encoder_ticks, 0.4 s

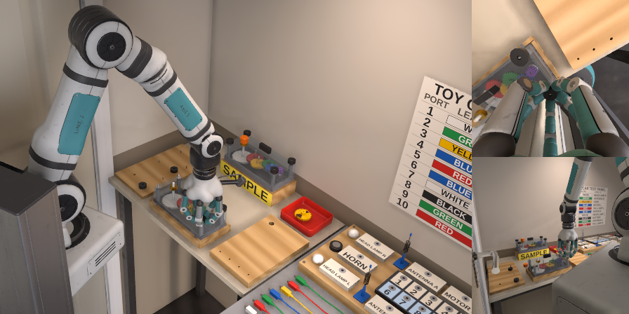R joints 29 16 131 0 33 169, 401 -184 892, 0 0 -100, -95 30 0, 19, tips 0 -16 146, 16 -5 146, 10 14 146, -11 15 146, -18 -5 146. Torso joints 667. Base. Camera -640 -737 1928, 75 34 -58, 45 -89 7
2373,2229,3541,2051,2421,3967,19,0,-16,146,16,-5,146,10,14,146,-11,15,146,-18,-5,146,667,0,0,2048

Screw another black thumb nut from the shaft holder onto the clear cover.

2372,2229,3541,2050,2422,3940,21,0,-17,146,17,-6,146,11,14,146,-11,17,146,-18,-5,146,667,0,0,2048
